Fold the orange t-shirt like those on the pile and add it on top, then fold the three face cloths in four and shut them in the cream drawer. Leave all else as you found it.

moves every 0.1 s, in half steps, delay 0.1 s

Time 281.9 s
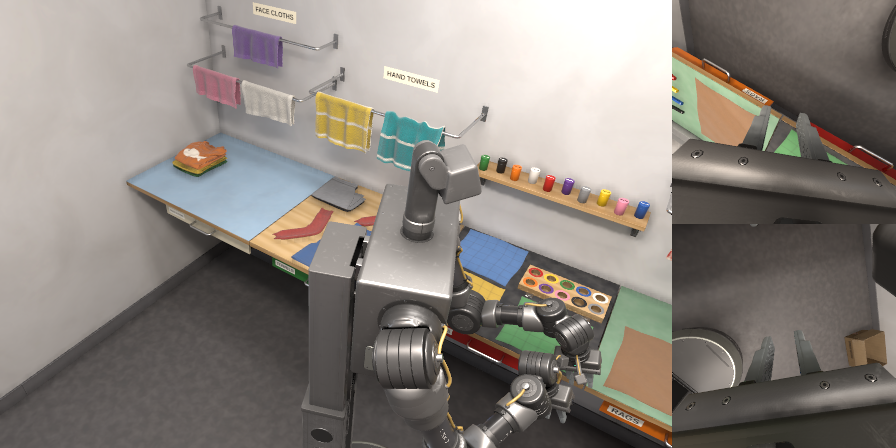C536 R651798452544590500575463446028e570773403 L677798480538593501415534541036e600772518

B528502584
B529503584
B527502581
B526502578
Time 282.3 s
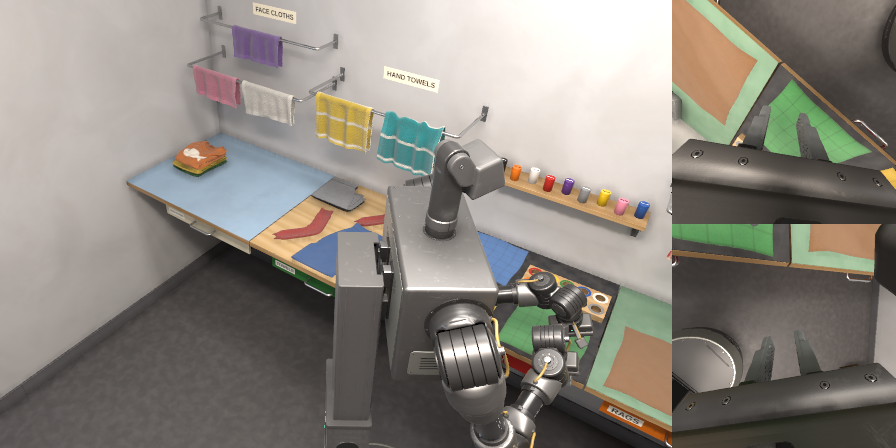C536 R663798480543590510586463465028e597773412 L682798513537592510408534519036e598772531

B525502574
B523502568
L498498500 B521502561
B517501551
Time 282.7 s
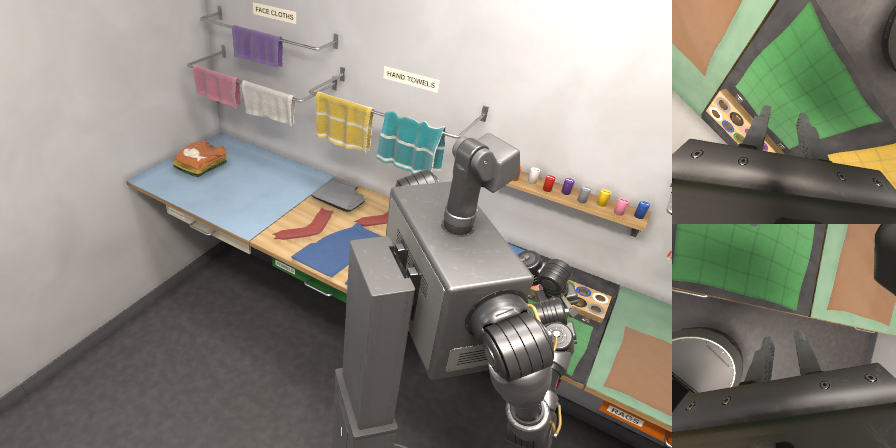C536 R669798506540590519591463484028e619773426 L680798542534593517406534500036e594772542

L498498498 B515501544
B511501534
B508501526
R500500498 L500498498 B504501514
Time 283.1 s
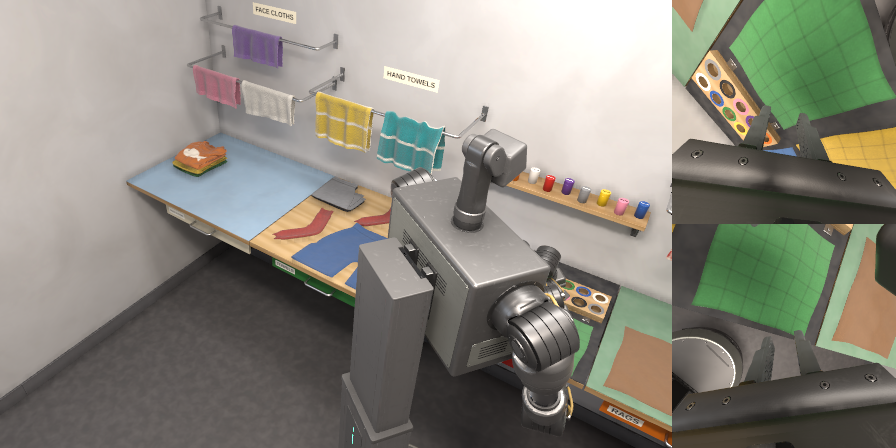C536 R669798520538590523593463495028e630773437 L677798558531593521407534489036e591772549

R501500496 L501498496
hold
hold
hold
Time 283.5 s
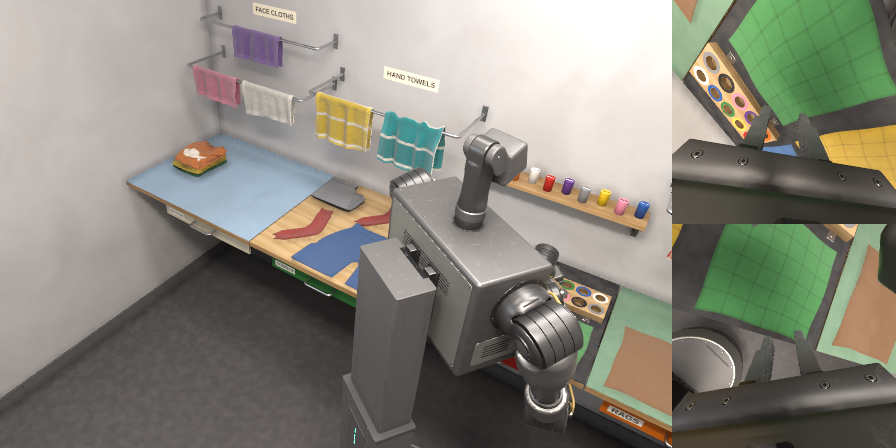C536 R669798522537590524593463496028e632773439 L676798559531592522407534487036e590772550

hold
B501500501
B508500507
B522500519
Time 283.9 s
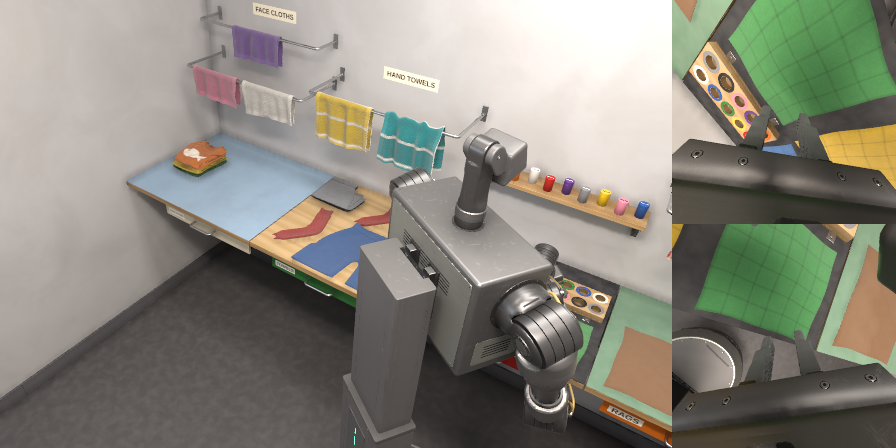C536 R669798522537590524593463496028e632773439 L676798559531592522407534487036e590772550

B538501532
R508506508 B550501539
R508506508 L508508508 B556502544
B555502544
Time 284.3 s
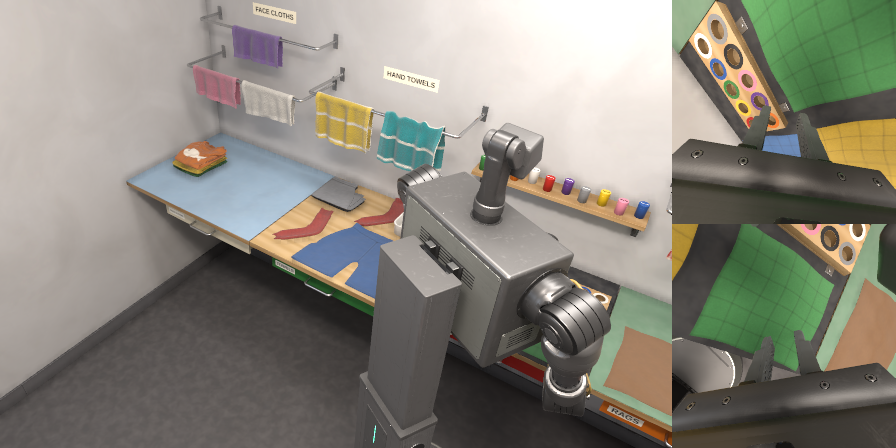C536 R679798540535590528593462506028e647773450 L681798577529592525409535478036e596772558

L496498499 B546501538
B532500526
B515500514
R495496493 L495494493
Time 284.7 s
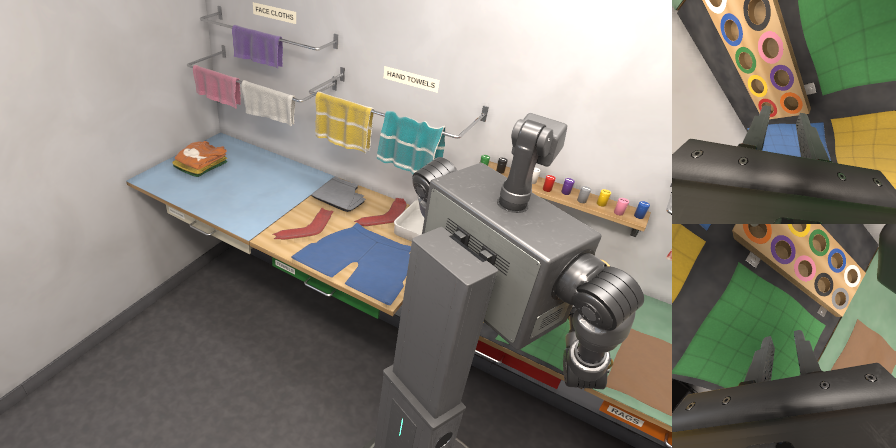C536 R688799559531590531592463515028e666773468 L687799596526593527411534469036e604772569

hold
hold
hold
hold
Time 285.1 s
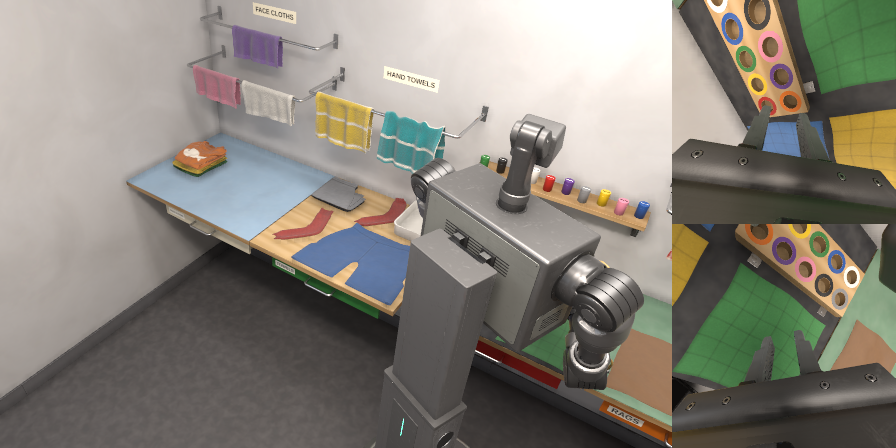C536 R687798557532590531591462515028e667773469 L686798595526592528411535469036e604772569

hold
hold
hold
R500496500 L500496500
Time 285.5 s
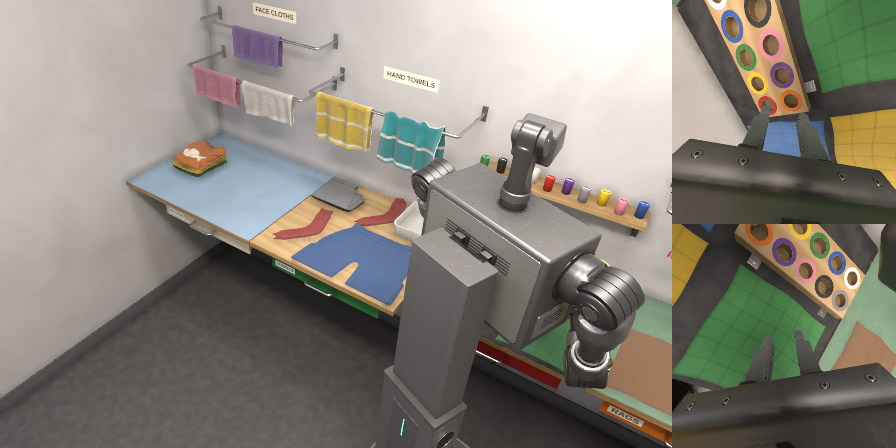C536 R687798558532590531591463515028e667773469 L686798596526592528411534469036e604772569

R500484500e500484500 L500484500e500484500
R500468500e500466500 L500468500e500466502
R500456500e502452498 L500456500e500454502
R498460500e502456498 L498460500e499458504
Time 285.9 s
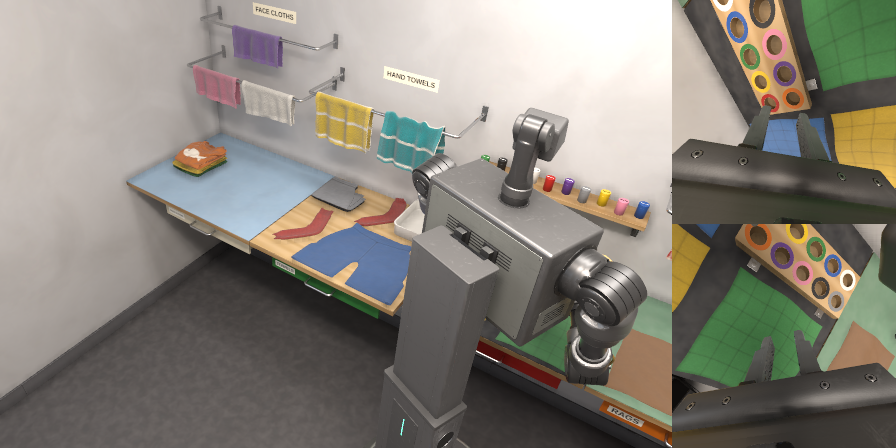C536 R687794558532590531592463515028e667770469 L686794596526593528412534469036e604769569

R500470500e502468498 L500470500e500468502
R500486500 L500486500
hold
hold
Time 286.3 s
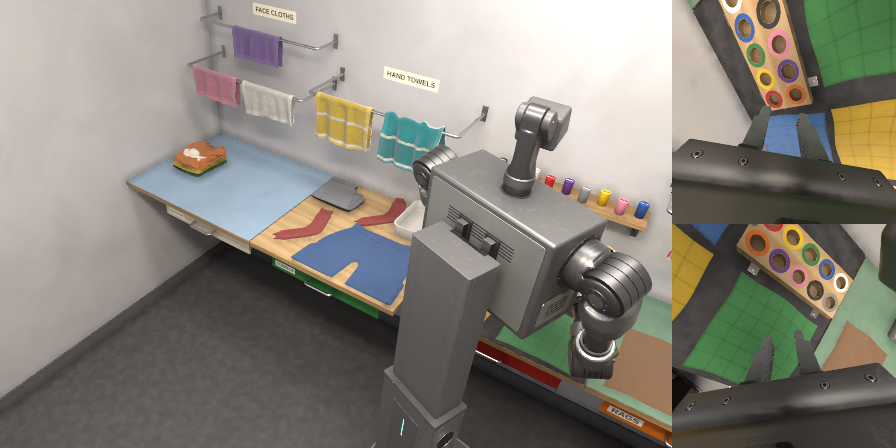C536 R687789558532590531592463515028e667763469 L686789596526592528412534469036e604763569

hold
R519520498493488503503 L495520495493492503494
R539540499487478505500 L490542491488484506500
R549552499484472509500 L488554489484482507500
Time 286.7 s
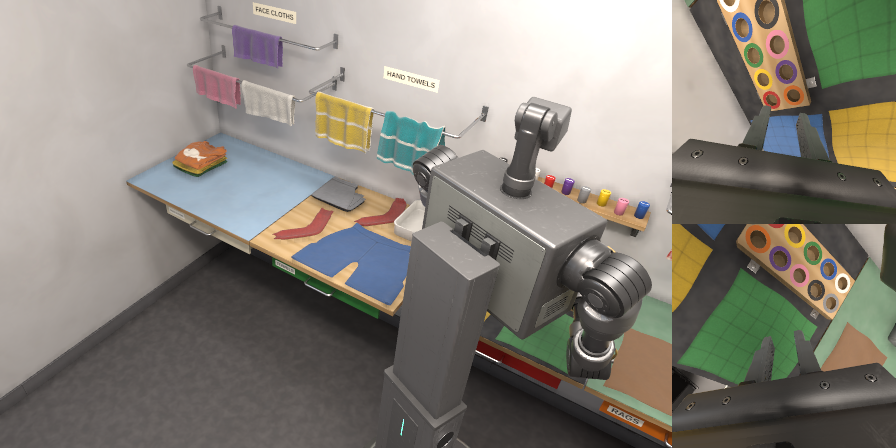C536 R689792558529591530591464521028e667763469 L685791595524594526412532465031e604763569

R548552498484470509500 L490552490484482507500
R546552498484470509500 L488552489484480507500
R546550496484472509500 L488550489486480507500
R548550497482472508500 L488550489484482507500
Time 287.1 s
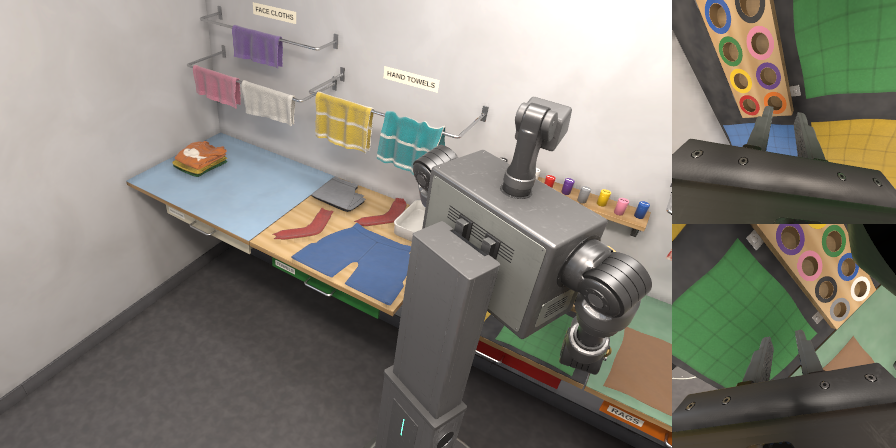C536 R699802558518595524586473543031e665762474 L683802593517597518417524450030e603763568

R550550497482470506500 L488552489484482507500
R550550497484470507500 L488552489484480507500
R550550497484472509500 L488552489486480507500
R550550497484472509500 L489550487484482507500
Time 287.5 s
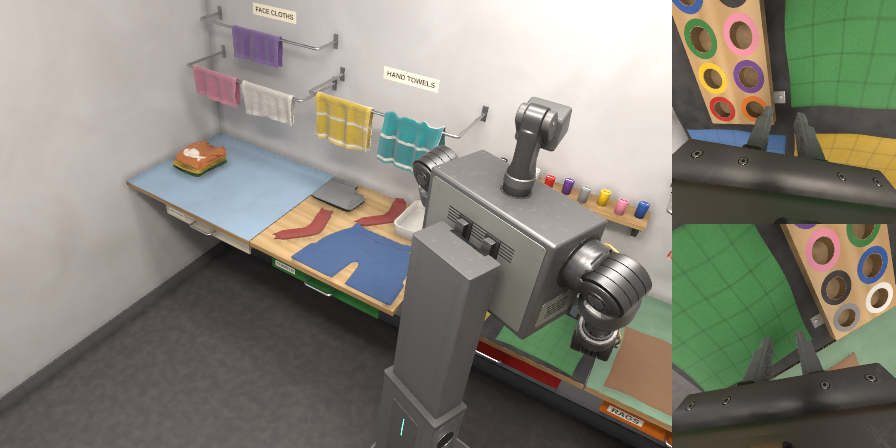C536 R709813557509599514576484563031e673757481 L681813591510599509424514437030e603764567

R548548497484472509500 L489550487484482507500
R546548494484472507500 L490548490486482507500
R544544496484474507500 L490546490486482507500
R530536494489482504500e528436556 L494536492491488504500
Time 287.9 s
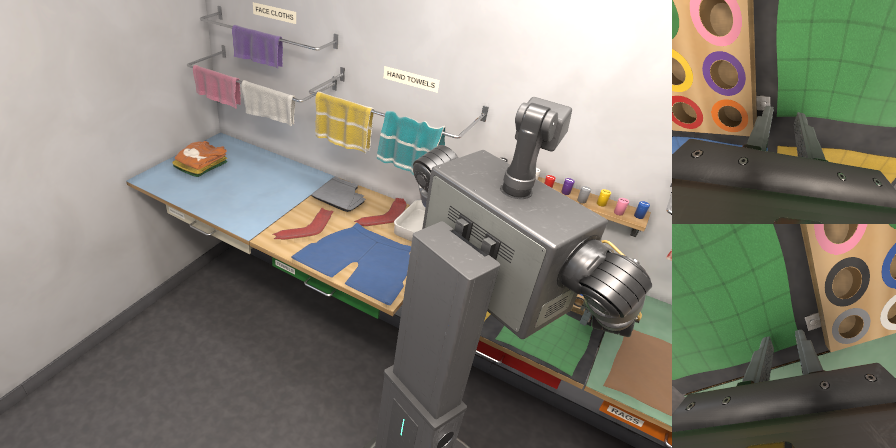C536 R719823557502600504563496578031e686745490 L679823588505600500432503427030e604763566

R513524497e506470530 L497524497
R499520496e495494513 L498516500
R498516498500500500500e497492514 L498514500
R498518498e495490515 L500516498
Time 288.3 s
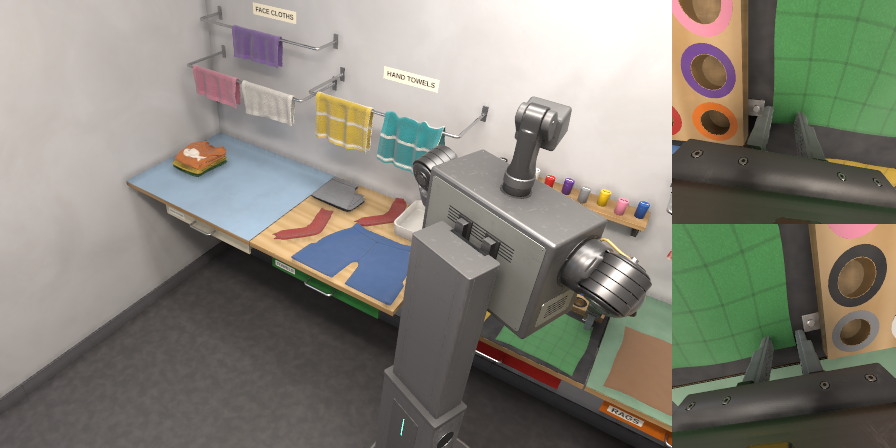C536 R722828557500600500558500581031e690736499 L678828588504600497435500424030e605763567

R500518500e494490517 L500516500
R500512500e495492511 L500512502
R500504500e499498506
Re500500502
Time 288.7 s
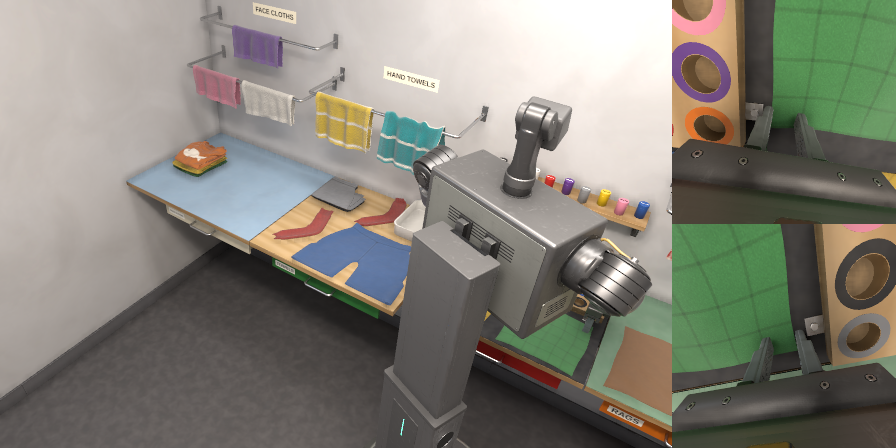C536 R722831557500600500558500581031e689734502 L678831588504600497435500424030e604763569

hold
hold
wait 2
R502502500
hold
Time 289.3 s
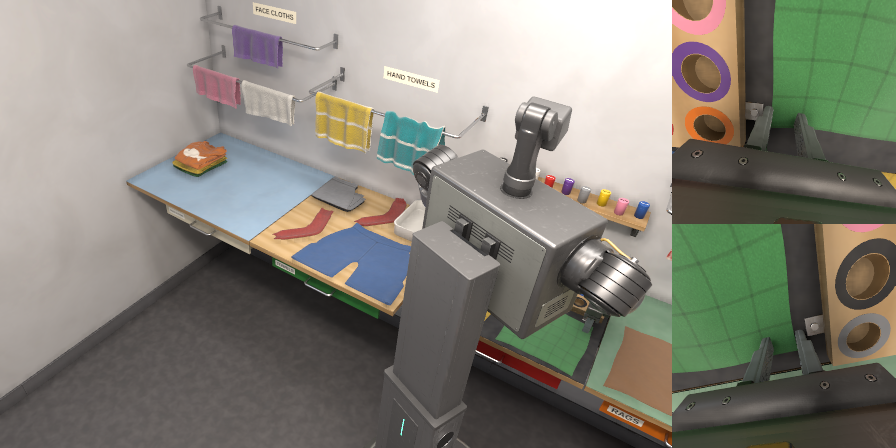C536 R722831557500600500558500581031e689734502 L678831588504600497435500424030e604763569

hold
hold
Re497506497
R500504500500500500491 L500502498500500500491
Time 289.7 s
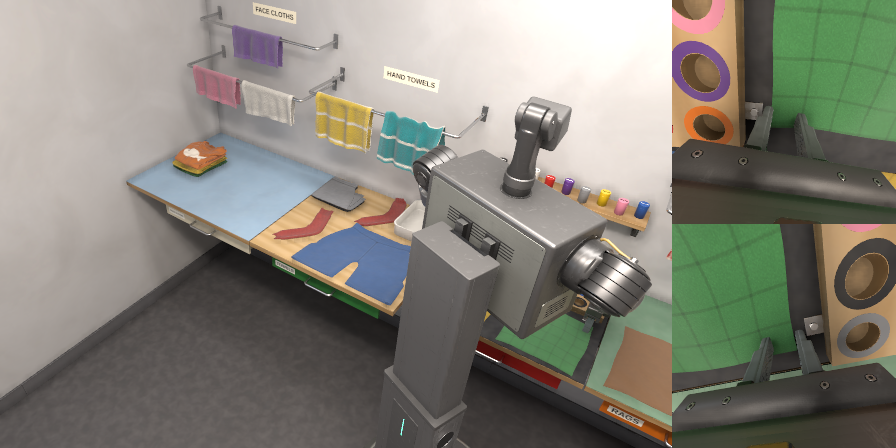C536 R722831557500600500558500581031e689732503 L678831588504600497435500424030e604763569

R497504497 L499502496
R495504493500500500482 L495502493500500500483
R494504490 L494502492
R492504488500500500486 L494502492500500500487
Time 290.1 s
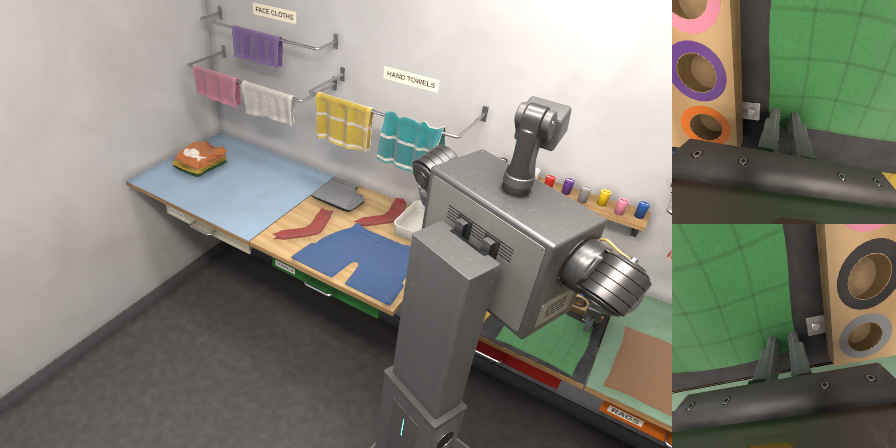C536 R721831556500600500558500581013e689734501 L677831587504600497435500424012e604763568

R491504486 L494502492
R492504490 L494502492
hold
hold
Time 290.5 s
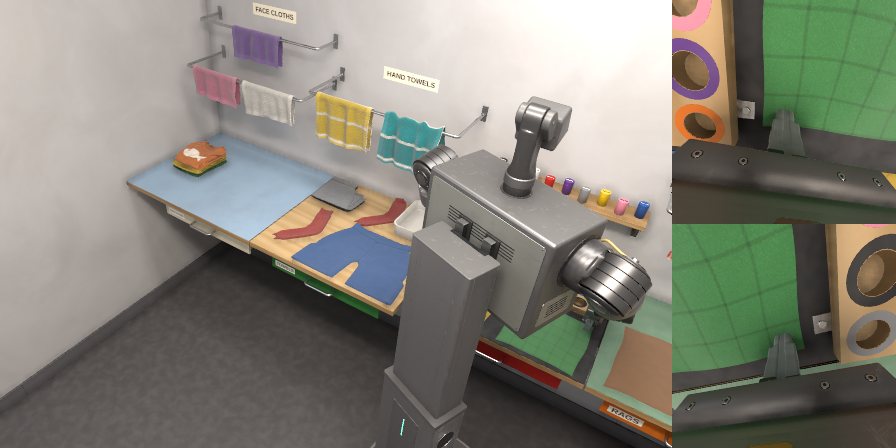C536 R720831555500600501558499581000e688739496 L676831586504600497435500424000e602764567

hold
R497504495
R497504495
R497502495
R495494495502500498500 L497492495501500496500
R494482492505500497500 L494482490501498494500
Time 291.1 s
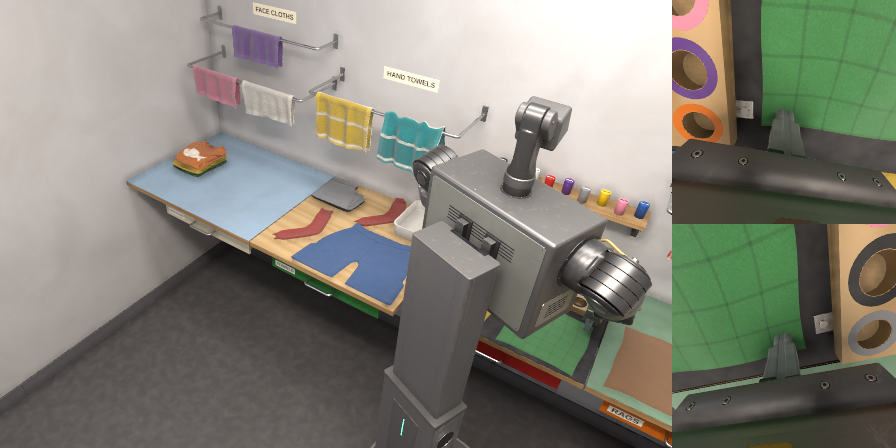C536 R720831554500600500558499581000e688740495 L676831585504600497435500424000e602764567

R492474490505500495500 L494472490504498493500
R494470490507500495500 L494470490504498493500
R494472490507500495500 L494472492504498491500
R495474493505500495500 L495476493504498493500
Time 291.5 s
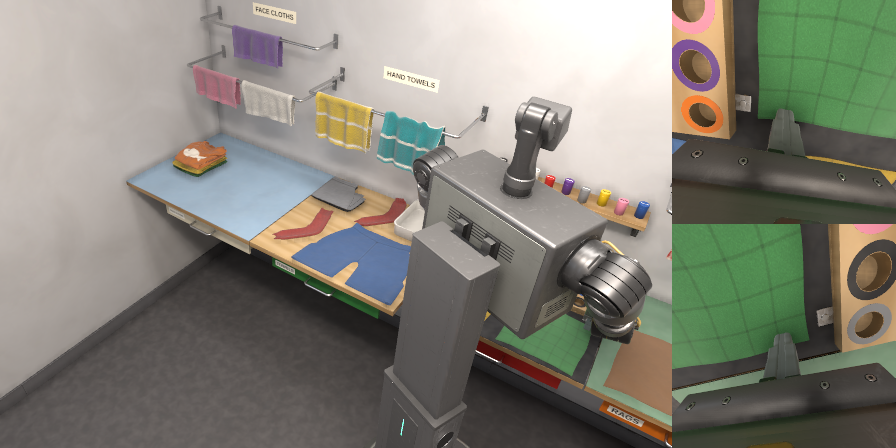C536 R719826552504600505558494581000e685748487 L675825583509600500436506424000e598766564

R497484495 L497484497
L498494500500500498500
hold
hold
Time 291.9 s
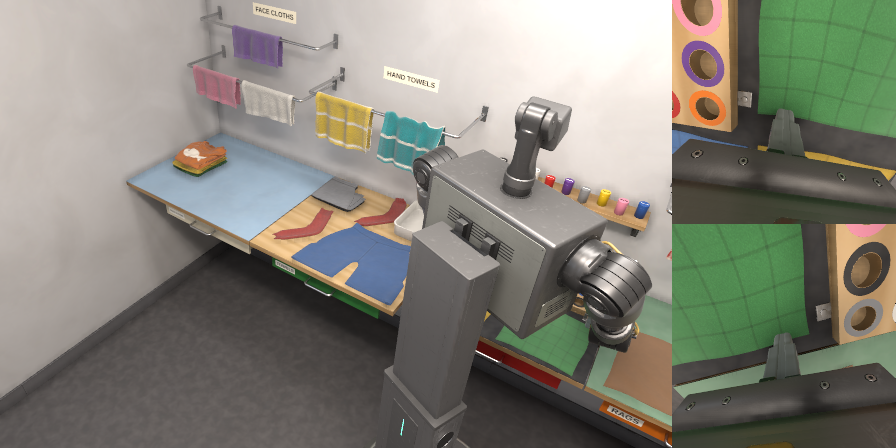C536 R718823551505600507558491581000e683751483 L674823583512599501437509423000e595767562

hold
hold
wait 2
L502500502
hold
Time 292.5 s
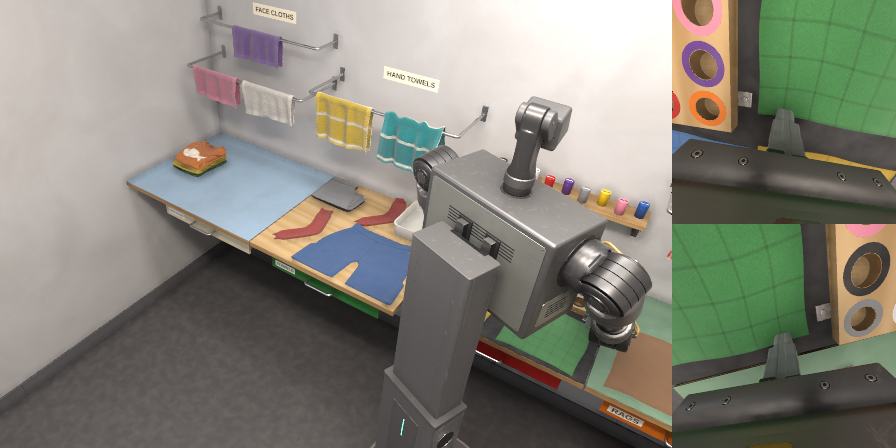C536 R718823552505600507558491581000e683751483 L674823583512599501437509423000e595767561

hold
hold
R501506504500500502537 L503506503499502504537
R504512509497500505500 L507514506496502507500
R508516512493500505500 L510516510496502507500
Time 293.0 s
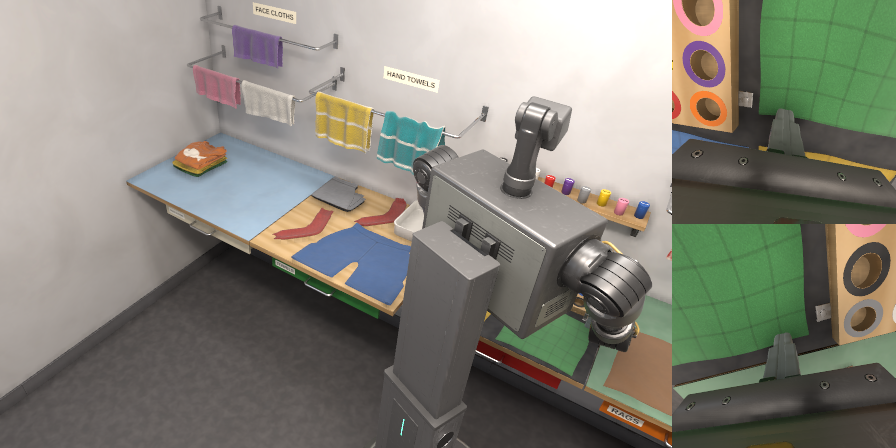C536 R718823552505600507558492581000e684750484 L674823583512599501436508423000e596766562

R509516512493500505500 L512516511496500507500
R507516514493500505500 L510516510496500507500
R508514510495500505500 L508516508496502507500
R505512507 L505514503
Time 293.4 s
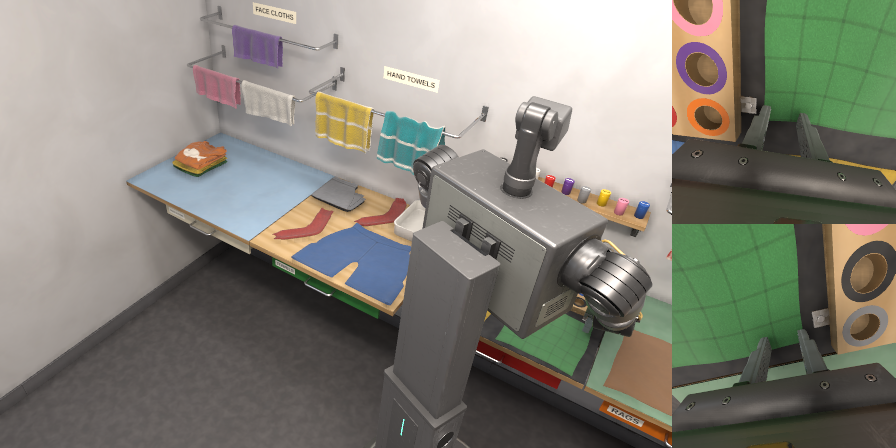C536 R720827554501600502558498581037e687743491 L676827586506600498435502424037e601764565

R502512500 L504512501
R498512500498500500500 L500512500
R500510500 L498510500
R500510500 L500510500
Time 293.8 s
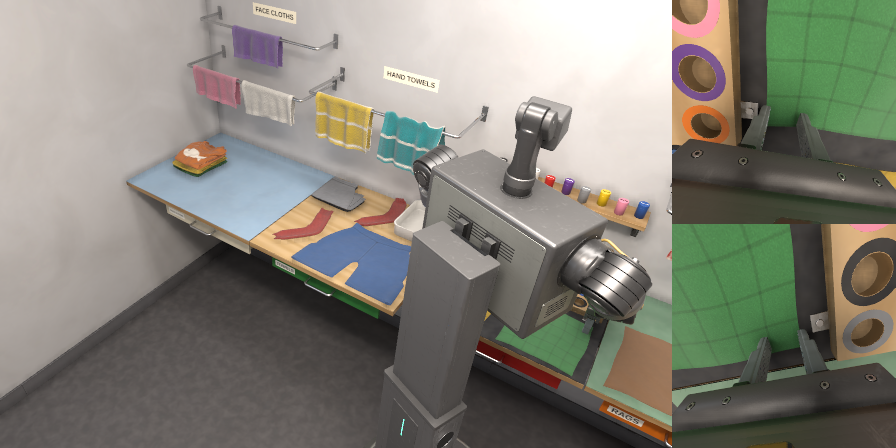C536 R721830555500600500558500581037e688739496 L677830586504600497435500424037e603763567

R500512500 L500510500
L500506502
R500506500500500500495 L500504500500500500494
R498506498 L498506498
